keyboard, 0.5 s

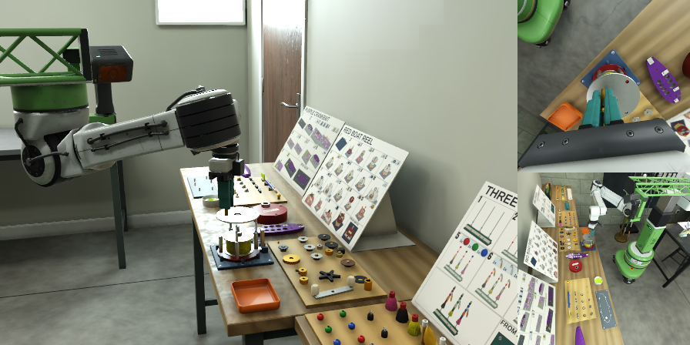R -85 414 1180, 0 100 0, 33 0 94, 9. Base. Camera 564, 0 27 96, 100 1 0

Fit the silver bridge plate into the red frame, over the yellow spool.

> f11 x9
